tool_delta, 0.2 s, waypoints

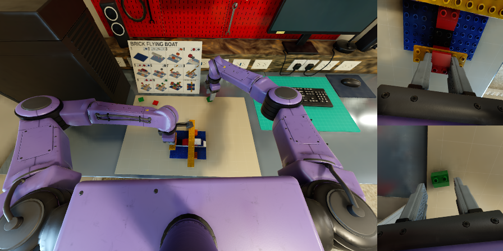R 137 624 530, 0 100 0, 25 0 -97, 48. L -82 596 226, 0 100 0, -4 0 -100, 30. Base. Head -1 63. Camera 683, 0 89 45, 100 0 0

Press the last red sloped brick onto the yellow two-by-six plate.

R500500500 L500500509500500500470 E500499
